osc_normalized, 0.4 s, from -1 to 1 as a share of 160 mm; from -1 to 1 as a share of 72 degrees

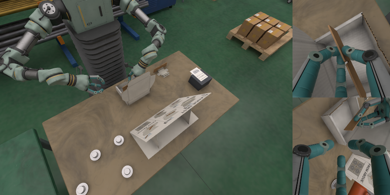R 472 -196 170, 20 72 -66, 81 26 53, 32, tips 0 -24 147, 20 12 147, -21 12 147. L 520 -22 102, -1 -62 -78, -100 1 0, 0, tips 0 10 146, 5 -4 146, -6 -4 146. Base. Camera 1006 -295 846, -39 34 -85, 61 79 4

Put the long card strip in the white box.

[0.000, 0.000, 0.000, 0.000, 0.000, 0.000, 0.55, 0.000, 0.000, 0.000, 0.000, 0.000, 0.000, 0.000, 0.000, 0.000, 0.021, -0.007, -0.150, 0.003, 0.004, -0.011, 0.90, 0.000, 0.000, 0.000, 0.000, 0.000, 0.000, 0.000, 0.000, 0.000, 0.000, 0.000, 0.000]
